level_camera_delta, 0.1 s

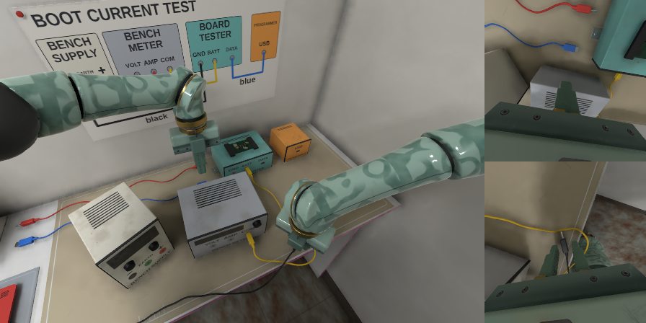R 141 526 237, 11 98 14, 82 -1 -58, 26. L -108 430 392, 4 99 -15, 94 1 35, 0. Base. Head -5 46. Camera 1378, 0 72 70, 100 0 0

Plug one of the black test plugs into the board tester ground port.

R500516500500500500500 L500500500 B500500500 E499500
